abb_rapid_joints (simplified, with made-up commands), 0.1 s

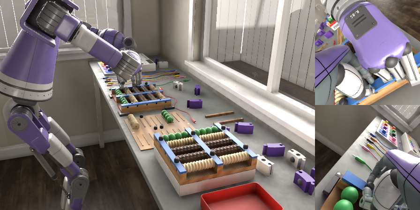R joints 74 9 -89 87 62 -43 -14, 357 181 38, 1 7 -100, 1 100 7, 1, tips 19 36 106, 18 60 108, 6 43 66, -10 41 59. L joints 64 53 -64 93 98 -58 -68, 429 179 56, 2 -1 -100, 0 100 -1, 3, tips 15 -37 124, 21 -56 125, 4 -55 125, -12 -56 122. Torso joints 466. Base. Camera 35 -1387 611, 30 87 -39, 95 -32 -1
T_ROB_R: MoveAbsJ [74.0,9.0,-89.4,87.0,61.8,-42.7,-14.0], v10, fine, tool0;
T_ROB_R: g_MoveTo 0.6;
T_ROB_R: Set_thumb [18.8,36.0,105.9];
T_ROB_R: Set_index [18.1,60.1,107.7];
T_ROB_R: Set_middle [6.3,43.3,65.8];
T_ROB_R: Set_ring [-9.8,40.8,58.6];
T_ROB_L: MoveAbsJ [64.0,53.4,-63.6,92.6,97.7,-58.4,-68.4], v10, fine, tool0;
T_ROB_L: g_MoveTo 3.1;
T_ROB_L: Set_thumb [14.5,-37.4,124.4];
T_ROB_L: Set_index [21.0,-55.8,125.4];
T_ROB_L: Set_middle [3.8,-55.3,124.6];
T_ROB_L: Set_ring [-12.2,-56.2,121.6];
Set_torso [466.3];
Set_base [0.0,0.0,0.0];

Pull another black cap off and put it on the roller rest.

T_ROB_R: MoveAbsJ [74.5,9.1,-89.1,87.3,62.4,-43.4,-13.9], v20, fine, tool0;
T_ROB_R: g_MoveTo 0.0;
T_ROB_R: Set_thumb [21.5,59.3,88.7];
T_ROB_R: Set_index [24.2,35.8,89.4];
T_ROB_R: Set_middle [6.3,44.3,63.8];
T_ROB_R: Set_ring [-9.8,41.5,57.2];
T_ROB_L: MoveAbsJ [63.6,52.2,-64.3,90.6,97.0,-58.2,-69.0], v80, fine, tool0;
T_ROB_L: g_MoveTo 5.1;
T_ROB_L: Set_thumb [13.7,-45.9,121.6];
T_ROB_L: Set_index [21.6,-63.7,127.4];
T_ROB_L: Set_middle [2.2,-68.3,131.6];
T_ROB_L: Set_ring [-12.2,-55.8,121.6];
Set_base [-0.1,0.1,0.0];
